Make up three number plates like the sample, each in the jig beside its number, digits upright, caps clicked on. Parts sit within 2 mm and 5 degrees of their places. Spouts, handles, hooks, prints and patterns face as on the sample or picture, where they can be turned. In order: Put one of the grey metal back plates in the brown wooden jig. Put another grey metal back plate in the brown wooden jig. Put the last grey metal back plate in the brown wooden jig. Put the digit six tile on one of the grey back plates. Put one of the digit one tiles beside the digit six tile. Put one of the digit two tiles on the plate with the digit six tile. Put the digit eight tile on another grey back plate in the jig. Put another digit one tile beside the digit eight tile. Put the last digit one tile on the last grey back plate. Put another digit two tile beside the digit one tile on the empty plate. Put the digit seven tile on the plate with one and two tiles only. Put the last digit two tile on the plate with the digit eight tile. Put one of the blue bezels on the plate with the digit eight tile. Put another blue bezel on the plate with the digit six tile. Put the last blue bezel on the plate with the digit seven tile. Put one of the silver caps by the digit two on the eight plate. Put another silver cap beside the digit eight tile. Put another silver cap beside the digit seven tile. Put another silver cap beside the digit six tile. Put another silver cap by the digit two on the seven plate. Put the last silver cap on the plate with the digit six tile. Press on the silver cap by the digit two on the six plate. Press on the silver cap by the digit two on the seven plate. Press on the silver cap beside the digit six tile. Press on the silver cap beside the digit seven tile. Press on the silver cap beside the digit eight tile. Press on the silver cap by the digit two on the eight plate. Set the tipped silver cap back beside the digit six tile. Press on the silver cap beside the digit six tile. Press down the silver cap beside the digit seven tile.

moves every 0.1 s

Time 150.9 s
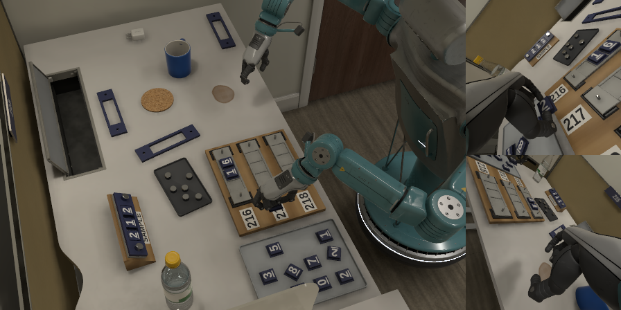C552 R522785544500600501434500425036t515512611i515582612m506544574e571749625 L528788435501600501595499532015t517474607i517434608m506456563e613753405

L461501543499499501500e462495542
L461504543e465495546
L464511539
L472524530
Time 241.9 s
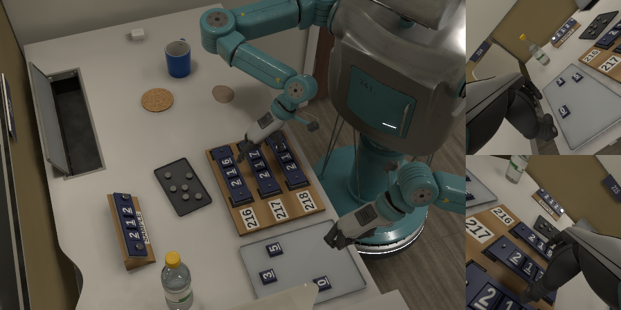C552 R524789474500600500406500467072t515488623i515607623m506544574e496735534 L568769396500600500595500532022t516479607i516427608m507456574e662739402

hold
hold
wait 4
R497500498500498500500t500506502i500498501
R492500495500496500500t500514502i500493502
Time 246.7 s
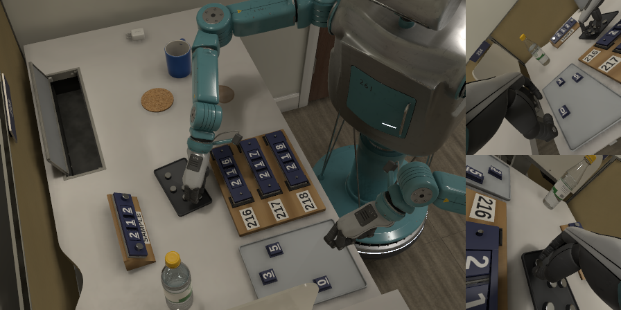C552 R482803451500600500463500407007t515531625i515562626m507544575e494739545 L568769396500600500595500532022t516479607i516427608m507456574e661739402

Rt500506500i500494500
Rt501505499i501495499m500500499
R500499500t501509497i502490497m500500497
R500493500t502513495i503486495
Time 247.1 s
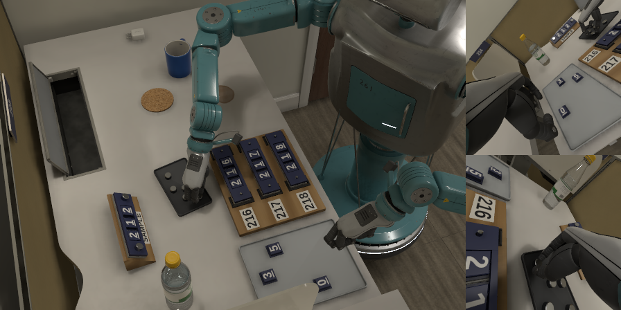C552 R482803451500600500462500407005t515533625i516560626m507544573e494739545 L568769396500600500595500532022t516479607i516427608m507456574e661739402

R502485501i502487495m500500497
R509472502500497500500t502515495i502486495m500500497e498484505
R519465503500494500500t501515496m500500497
R535471505500489500500m500500497
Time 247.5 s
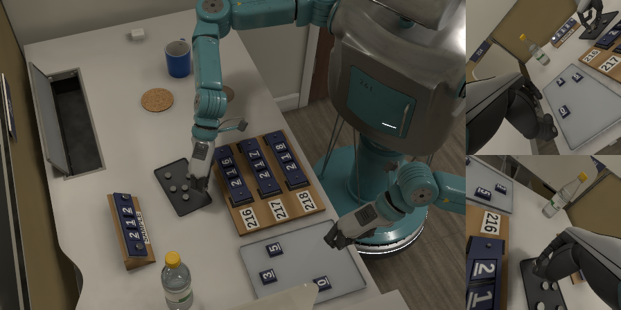C552 R488791452500600499468499405004t515533624i516560625m507544569e493734547 L568768396500600500595500532022t516479607i516427608m507456574e661739402

R549483508500484500500
R557492509500482500500m500500497
R559497510501482500500e500496502
R560500510501482499500e500497498
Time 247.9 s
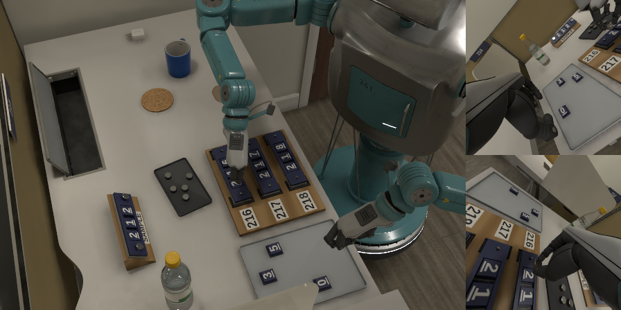C552 R512788456499600500494500400004t514533625i516560625m507544567e493732550 L568768396500600500595500532022t516479607i516427608m507456574e662739402

R560500510500481499500t503515496m500500497e501499494
R559501510500481499500e501501491
R558501509500482499500e502501486
R553505509501483500500t502515495m500501498
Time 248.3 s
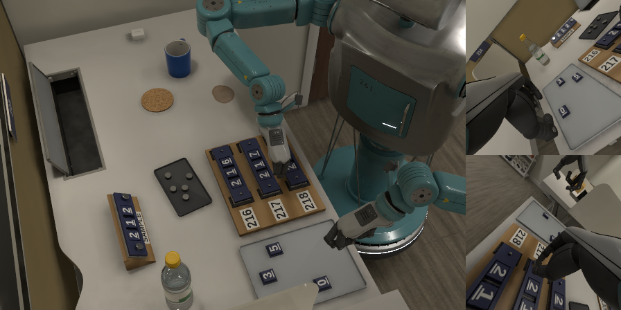C552 R537788460500600499521500402004t515533625i516560625m507544564e493731546 L568769396500600500595500532022t516479607i516427608m507456574e661739402

R545509508501486500500
R529512505500491499500
R514513502500495499500
R505509501
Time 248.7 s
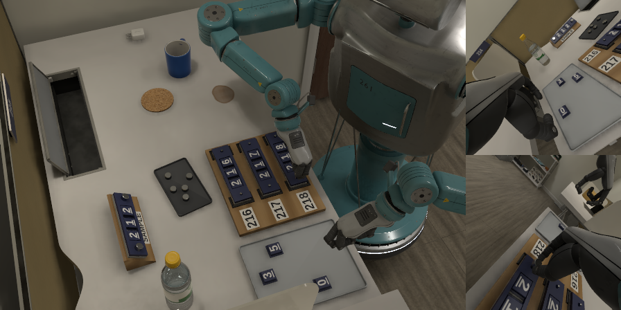C552 R548793462500600500533500405004t515533625i516560625m507545563e494735541 L568769396500600500595500532022t516479607i516427608m507456574e661739402

hold
hold
hold
R498501500
R497502500
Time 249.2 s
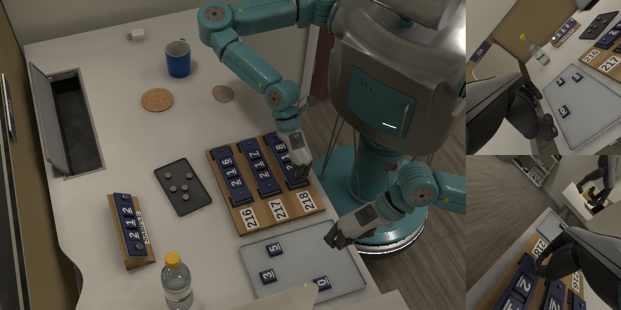C552 R548794462500600500533500405004t515533625i516560625m507545563e494735541 L568768396500600500595500532022t516479607i516427608m507456574e662739402

R497504500
R498505500
R499505500
R499504500
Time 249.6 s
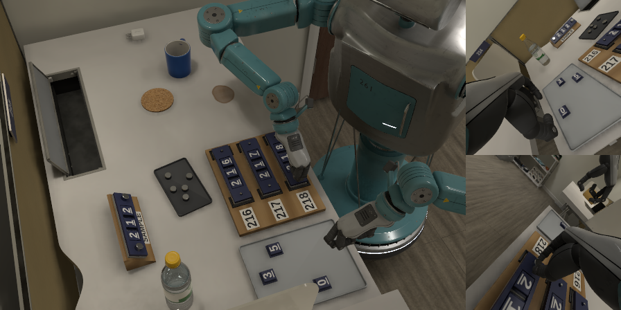C552 R547796462500600500532500405004t515533625i516560625m507545563e494736542 L568769396500600500595500532022t516479607i516427608m507456574e662739402

R500503500
R500502500
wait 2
Rt501507498i501493498
R500500500t500500501i500499500
Rt500499500i500501500
Rt500499500i500501500
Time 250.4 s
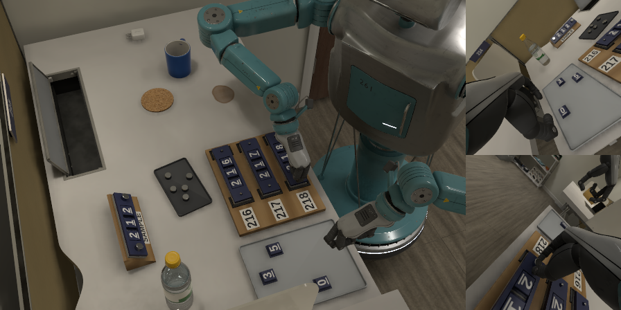C552 R547796462500600500532500405006t515532625i516561626m507545563e494737542 L568769396500600500595500532022t516479607i516427608m507456574e662739402

R499499500t500498499i500502499
R499497500t500497500i500502500
R499492500t500492500i500509500m500499504
R496487500t500493500i499507500
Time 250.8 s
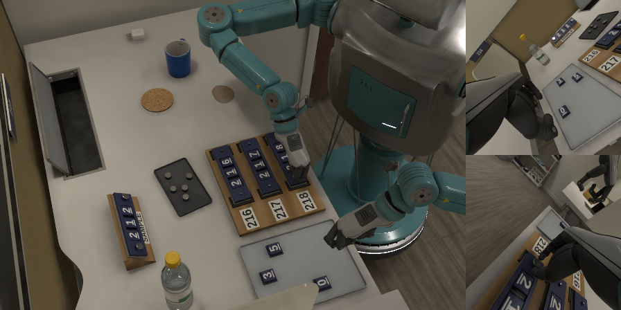C552 R547795462500600500532500405012t515528625i516565626m507545563e494736542 L568769396500600500595500532022t516479607i516427608m507456574e662739402

R480488501500499500500m500499508
R461493503500498500500m500499507
R448497504500496500500m499500506e496492528
R443499505500496500500m499500502e498495525
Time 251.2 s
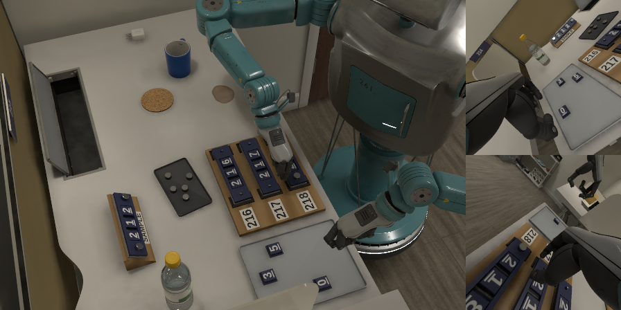C552 R533791464500600500536500407018t515524625i515570625m507543572e493732550 L568768396500600500595500532022t516479607i516427608m507456574e662739402

R440500505500496500500m500500502e499499522
R440501505500496500500m500500502
R440500505500496501500
R441500505500496501500
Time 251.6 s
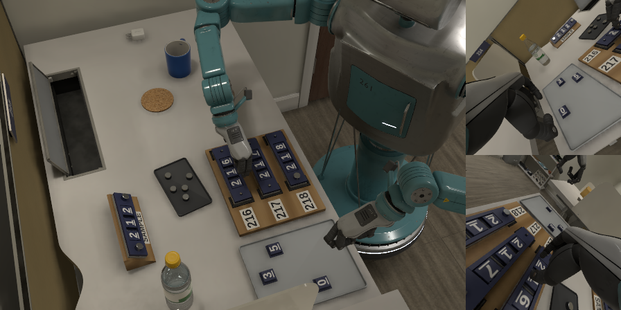C552 R510791465501600500540500408018t515523625i515570625m506543574e492733557 L568768396500600500595500532022t516479607i516427608m507456574e662739402

R441501505500496500500
R442502504500496500500
R448507504500496501500
R456513504500497501500
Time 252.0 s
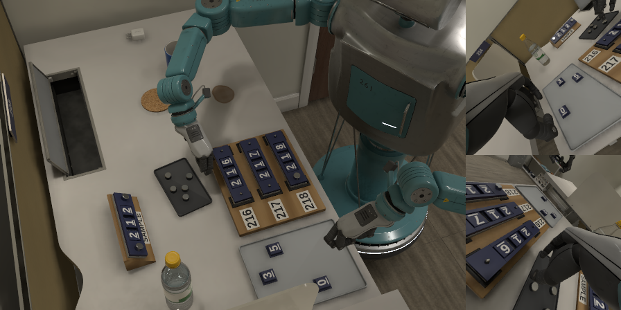C552 R483792468501600500546499411019t515523625i515570625m506543574e493737554 L568769396500600500595500532022t516479607i516427608m507456574e662739402

R473516502
R488516500e501504493
R497510500
R499503500500500501500
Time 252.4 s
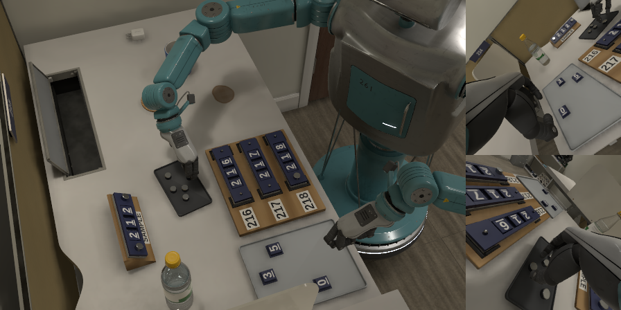C552 R476798468501600500547500412019t515523625i515570625m506543574e493739550 L568769396500600500595500532022t516479607i516427608m507456574e661739402

hold
hold
R500504500t500502500i500497500
R499508501t500505499
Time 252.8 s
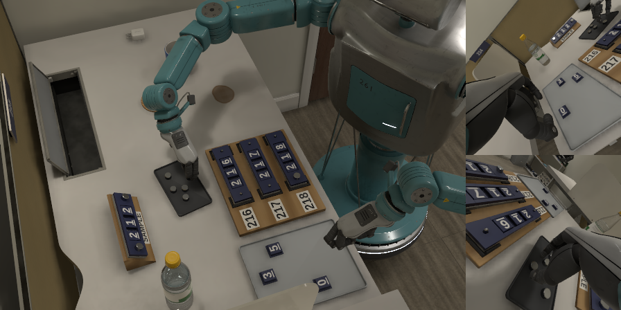C552 R476800468500600500547500412017t515524625i515569625m506543574e493740550 L568768396500600500595500532022t516479607i516427608m507456574e662739402

R499510500500499500500t500502500i500498500
R500510500
R500509500
R500506500
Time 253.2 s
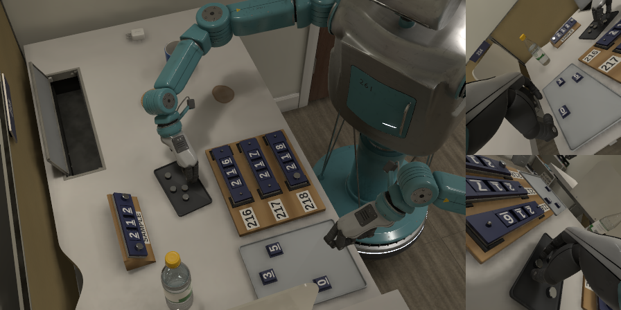C552 R475803469500600500548500412015t515526625i515568625m506543574e494742550 L568769396500600500595500532022t516479607i516427608m507456574e662739402

R500503500
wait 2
R500501500t500506500i500495500
R500500500
Ri500495500
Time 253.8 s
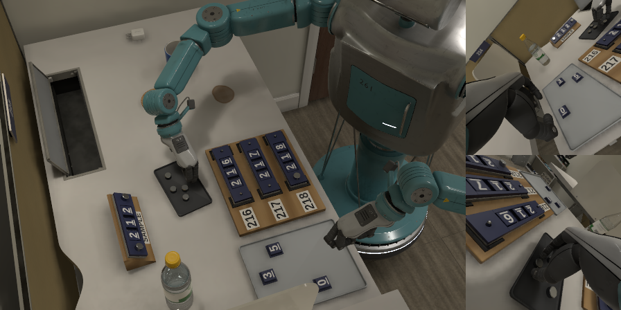C552 R475803469500600500548500412013t515527625i515566626m506543574e494742549 L568769396500600500595500532022t516479607i516427608m507456574e662739402

Rt500506500i500495500
Rt500505500i500495500
R500499500t500506500i501495500
R500493500t500504499i500496499
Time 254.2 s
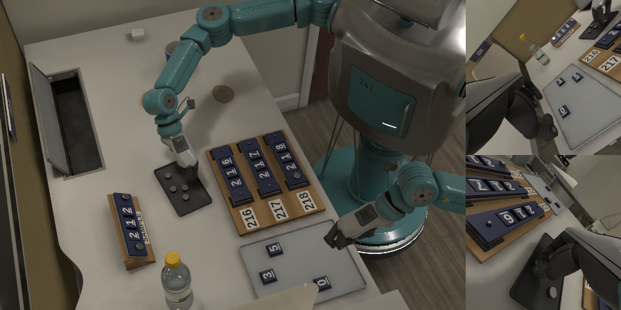C552 R475803469500600500548500412005t515532625i515562626m506544574e494742549 L568769396500600500595500532022t516479607i516427608m507456574e662739402

R501484501t501509497i502491497m500500497
R508472504500497500500t501513495i502487495
R518465509500492500500m500500497
R533471516500486500500t501515495i502486495m500500497e498484521
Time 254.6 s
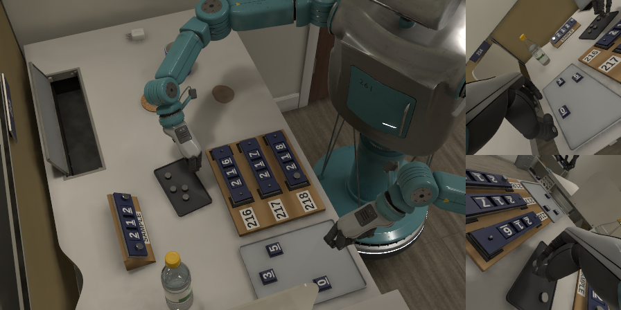C552 R479793470500600500552500415004t515533625i516560625m506544572e493738553 L568768396500600500595500532022t516479607i516427608m507456574e662739402

R546482523500481500500m500500497
R552492527500478500500m500500497
R554498527500477499500
R555501527501477499500t502515496m500500497
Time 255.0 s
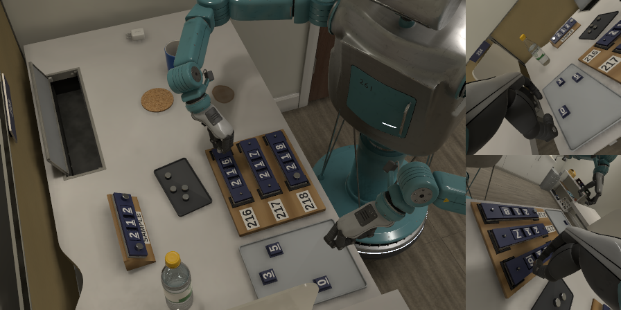C552 R500788481499600499575500434004t515533624i516560625m506544568e493735564 L568769396500600500595500532022t516479607i516427608m507456574e662739402

R555501527501477499500e501498513
R555501527500477499500e501497509
R554502527500477499500m500500497
R550505525501479499500
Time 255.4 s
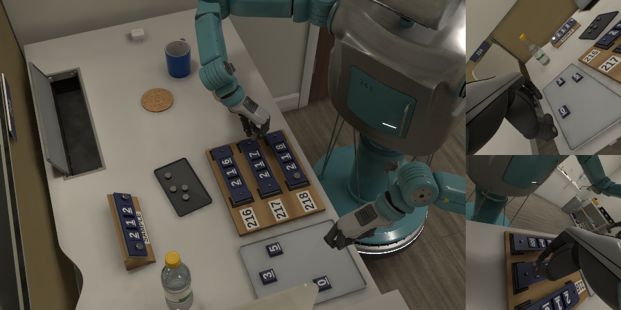C552 R520788491499600499591501459004t515533625i516560625m506544566e493735569 L568768396500600500595500532022t516479607i516427608m507456574e662739402

R543509521501482499500
R528512513500488499500t502515495m500501498
R513513507500494499500
R504509502
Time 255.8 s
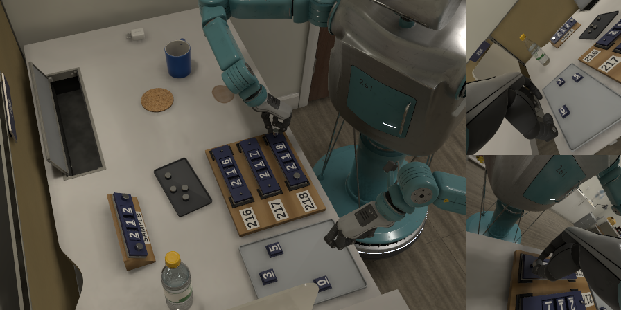C552 R536793499500600500598500480004t515534625i516560625m506545563e493737568 L568769396500600500595500532022t516479607i516427608m507456574e662739402

hold
R500501500
hold
hold
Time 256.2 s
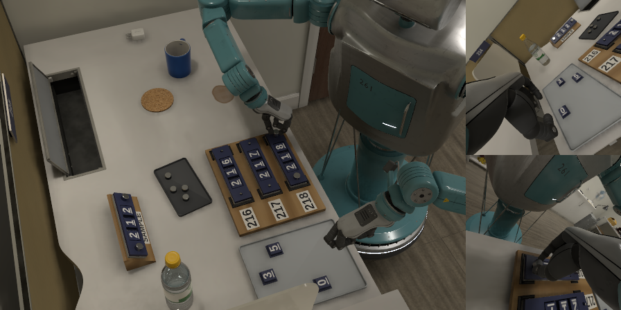C552 R536794499500600500598500481004t515534625i516560625m506545563e493738568 L568768396500600500595500532022t516479607i516427608m507456574e662739402

R499502500
R499504500
R499505500
R499506499
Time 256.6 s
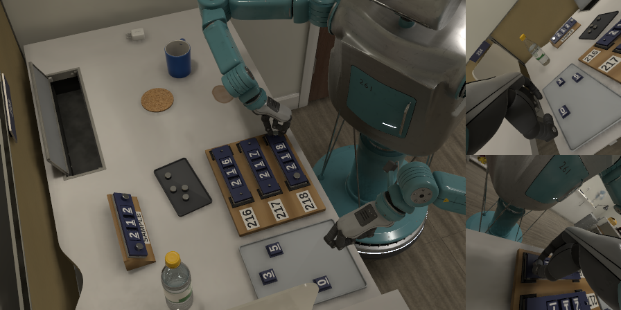C552 R536795499500600500598500481004t515534625i516560625m506545563e494738568 L568768396500600500595500532022t516479607i516427608m507456574e662739402

R500505499
R500503500
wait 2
Rt501507498i501493498
R500500500t500499500i500499500
Ri500501500
Rt500499500i500502500
R500499500t500498500i500502500
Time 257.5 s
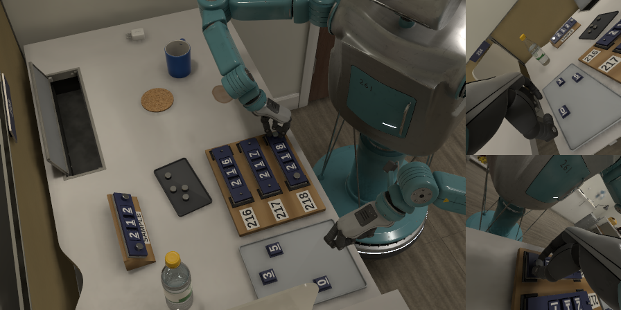C552 R536796499500600500598500481007t515532625i516562626m506545563e494739568 L568769396500600500595500532022t516479607i516427608m507456574e662739402

R500497500t500497500i500503500
R500492500t501491500i500508500m500499504
R497488498500501500500t501493500i500506500
R483489490500508500500m500499508e499491502
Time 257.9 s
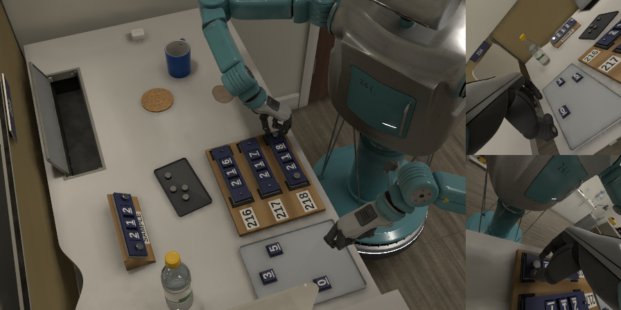C552 R535793498500600500598500480017t515525625i516569626m506544565e493738568 L568768396500600500595500532022t516479607i516427608m507456574e662739402

R468492481500516500500m500499507
R457496475500522500500m500500506
R452499472500524500500m500500502
R450500471500525500500m500500502
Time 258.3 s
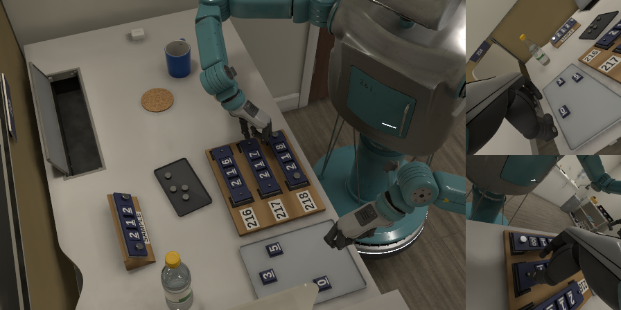C552 R518791489500600500588500453018t515523625i516570626m507543572e493736567 L568768396500600500595500532022t516479607i516427608m507456574e661739402

R449500471500526500500
R449500471500526501500m500500502e499497488
R450501471500525501500e499496484
R450500470500525501500e499498480
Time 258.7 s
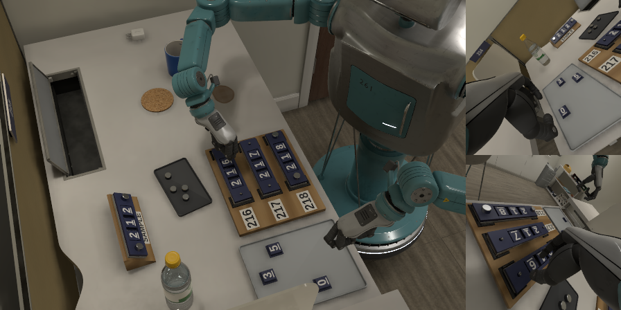C552 R497791476501600500565500424018t515523625i516570626m507543574e493736561 L568768396500600500595500532022t516479607i516427608m507456574e662738402

R449501470500526501500e500500479
R449501470499526501500e500500475
R451502471499525501500e501500471
R456507474500522501500
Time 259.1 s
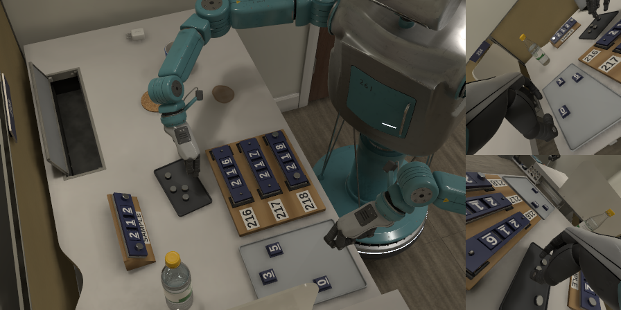C552 R475791464501600500532500405018t515523625i516570626m507543574e493736550 L568769396500600500595500532022t516479607i516427608m507456574e661739402

R464513478500519501500
R478517486500512501500
R491516494
R498510499
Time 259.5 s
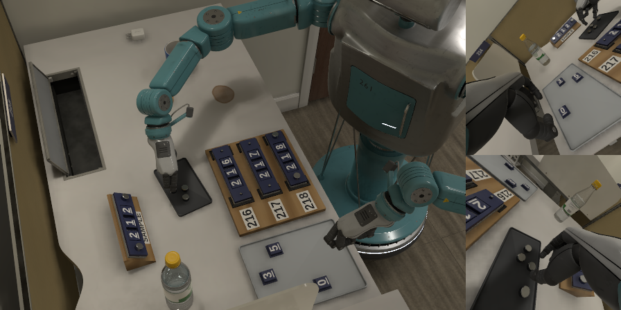C552 R465797458501600500514500401018t515523625i516570626m507543574e494739542 L568769396500600500595500532022t516479607i516427608m507456574e661739402

R500504500
hold
hold
hold
R500504500500501500500
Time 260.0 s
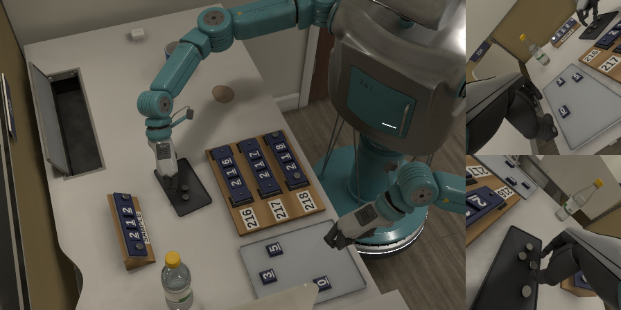C552 R465798458500600500515500401018t515523625i516570626m507543574e494740542 L568768396500600500595500532022t516479607i516427608m507456574e661739402

R500508499
R500511499
R500511499
R501509500
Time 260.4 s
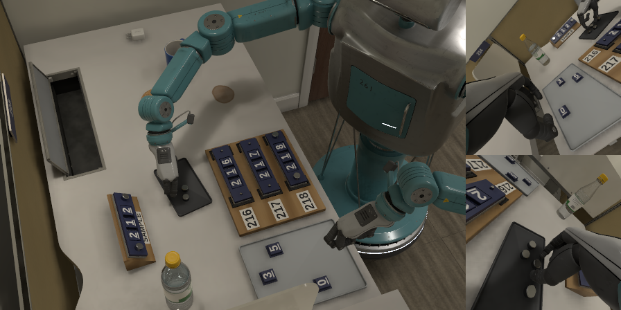C552 R465803457500600500514500401018t515523625i516570626m507543574e495742541 L568769396500600500595500532022t516479607i516427608m507456574e661739402

R500506500
hold
Ri499500500
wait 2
Rt500507500i500494500
R500500501
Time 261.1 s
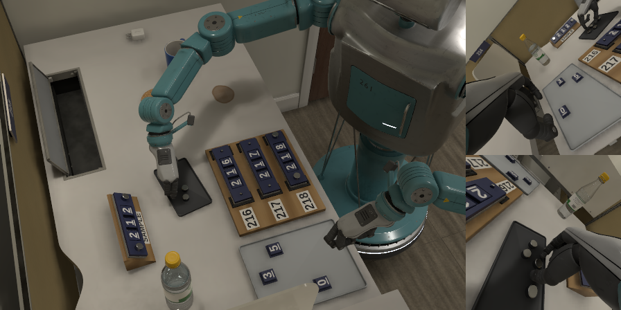C552 R465804457500600500514500401017t516524625i515569626m507543574e495742540 L568768396500600500595500532022t516479607i516427608m507456574e661739402

Ri500494500
Rt500506500i501494500
Rt500506500i501494500
R500499500i501493500
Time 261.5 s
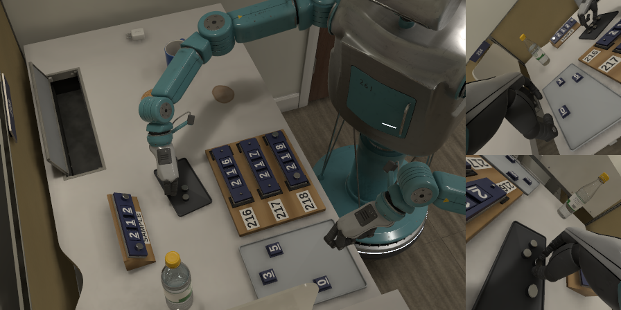C552 R465803458500600500514500401006t516532625i516562626m507543574e495742541 L568769396500600500595500532022t516479607i516427608m507456574e661739402

R500494500t499503499i500496499
R501486500t500508497i501492497m500500498
R506474503499497500500t501513495i502488495m500500497e496484510
R513466509499494500500t502515495i502487495
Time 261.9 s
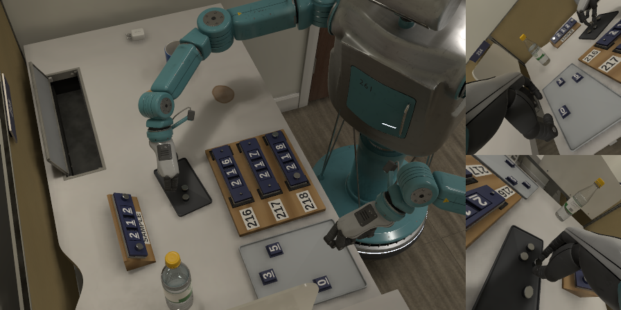C552 R466798458500600500515500401004t515533625i516560625m507544573e494739543 L568769396500600500595500532022t516479607i516427608m507456574e661739402

R527470518500490500500i502487496m500500497
R539480526501485500500m500500497
R545490530500482500500m500500497
R547497532500481499500m500500497
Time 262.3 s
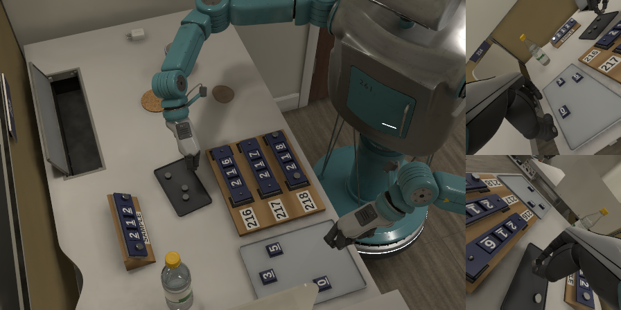C552 R481788468499600500534500406004t515533624i516560626m507544569e492734557 L568768396500600500595500532022t516479607i516427608m507456574e661739402

R549500532501481499500e502498531
R549501532501480499500m500500497e503497528
R549501532500480499500e503498525
R547503532500481499500m500500497
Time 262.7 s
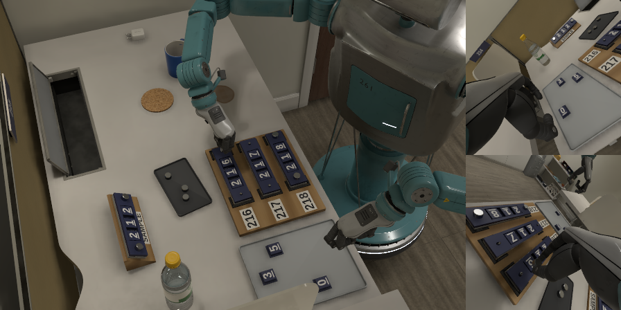C552 R501788482499600500559500419004t515533624i516560626m507544566e493733570 L568769396500600500595500532022t516479607i516427608m507456574e662739402

R542505528501483499500
R536509524501486499500
R523513515500491499500m500501498
R511514507500495499500
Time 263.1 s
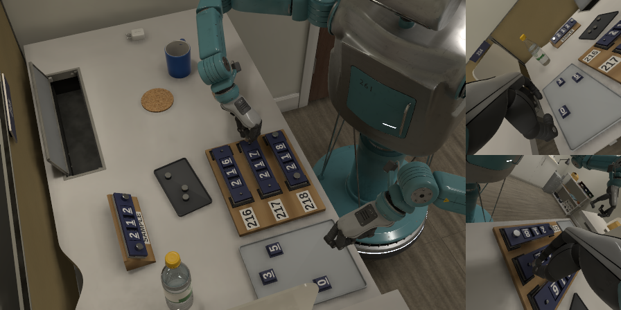C552 R516791491500600500574500433004t515533624i516560626m507544564e495735576 L568768396500600500595500532022t516479607i516427608m507456574e661739402

R503509502
R501503500
hold
hold
R499501499
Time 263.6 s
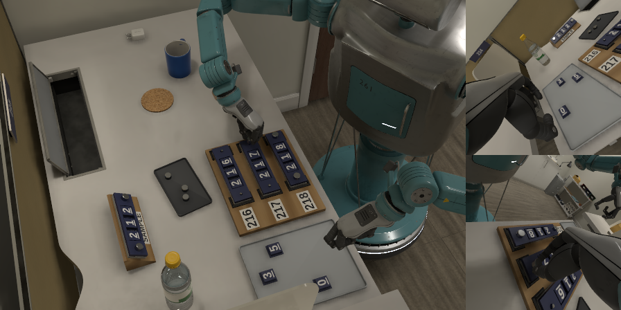C552 R517794492500600500575500434004t515533624i516560626m507545563e495736576 L568768396500600500595500532022t516479607i516427608m507456574e661739402

R499502498
R499504498
R499505499
R499505499
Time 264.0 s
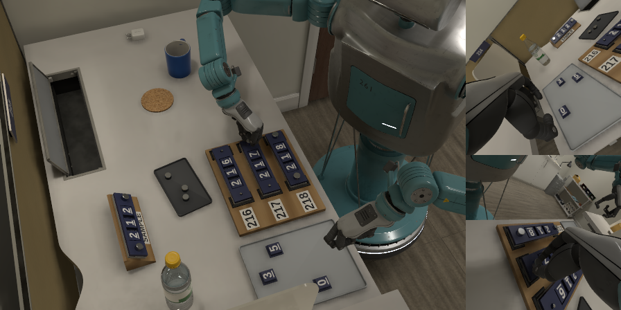C552 R517795491500600500575500434004t515533624i516560626m507545563e495736575 L568769396500600500595500532022t516479607i516427608m507456574e661739402

R499504499
R500503500
hold
hold
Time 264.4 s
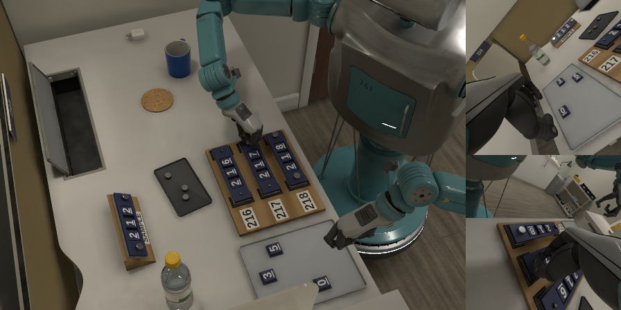C552 R517796491500600500575500434004t516533624i516560626m507545563e495737575 L568768396500600500595500532022t516479607i516427608m507456574e661739402

Rt501510497i501490497
R500500500t500503499i500497499
Rt500499500i500501500
Rt500499500i500501500
R500499500t500498500i500502500
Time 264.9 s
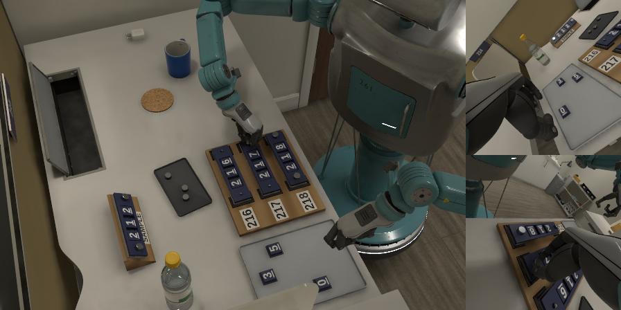C552 R517796491500600500575500434007t515531624i515562626m507545563e495737575 L568769396500600500595500532022t516479607i516427608m507456574e661739402

R500497500t500498500i500502500
R499492500t500494500i500506500m500500502
R496487498500501500500t500493500i500508500
R481488492500506500500i500506500m500499507
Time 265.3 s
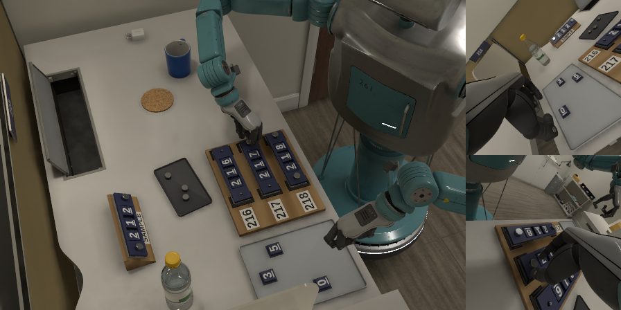C552 R515792491500600500574500433016t515526624i515568626m507545565e495736575 L568768396500600500595500532022t516479607i516427608m507456574e661739402

R463493485500511500500m499500506e498495491
R451497480500513500500m499500506e497496485
R446499478500515501500m500500505
R445500477500516501500m500499504
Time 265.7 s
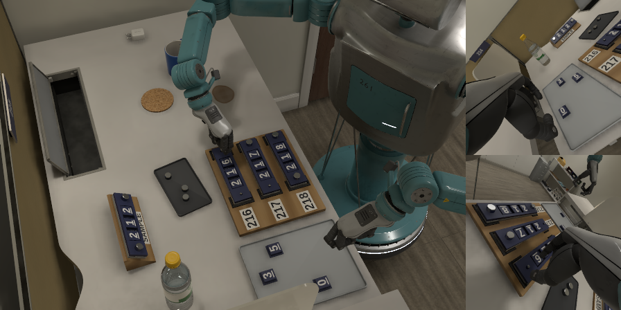C552 R497791483500600500562500421019t515524624i515570626m506544571e493735569 L568768396500600500595500532022t516479607i516427608m507456574e662739402

R444501477500516500500
R444501477500515500500
R445502478500515501500e499501467
R450507480500514501500e501502466
